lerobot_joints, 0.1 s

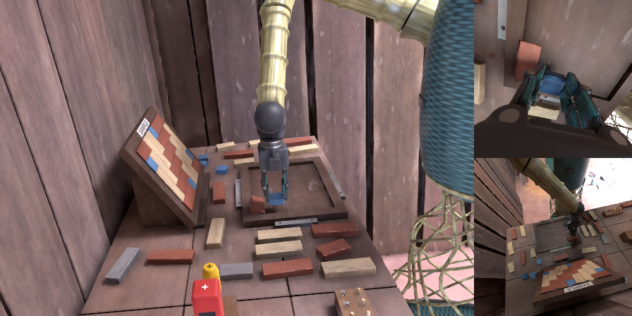R joints 117 13 41 119 -80 -42 -15, 573 14 76, -1 0 -100, -97 -24 1, 39. Torso joints 660. Base. Camera 408 970 642, 25 -87 -42, -97 -23 -10
{"j1.pos": 117.4, "j2.pos": 12.5, "j3.pos": 41.2, "j4.pos": 118.5, "j5.pos": -79.8, "j6.pos": -42.1, "j7.pos": -14.7, "grip.pos": 34, "t1.pos": 660.5, "forward.pos": 0.0, "left.pos": 0.0, "turn_left.pos": 0.0}

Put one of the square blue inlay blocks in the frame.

{"j1.pos": 117.4, "j2.pos": 12.5, "j3.pos": 41.0, "j4.pos": 118.6, "j5.pos": -80.3, "j6.pos": -41.8, "j7.pos": -14.2, "grip.pos": 0, "t1.pos": 660.5, "forward.pos": 0.0, "left.pos": 0.0, "turn_left.pos": 0.0}
